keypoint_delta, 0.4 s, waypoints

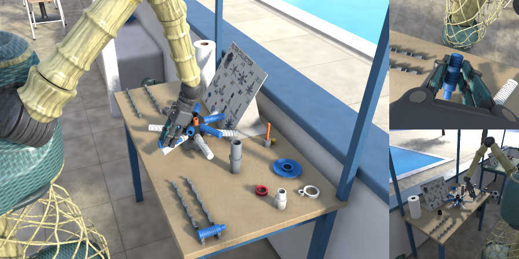R -117 838 1145, -43 89 -17, -36 1 93, 27. Base. Camera 1775, -1 57 82, 100 2 0

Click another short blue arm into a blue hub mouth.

R462489594490501527510500477 B500500500
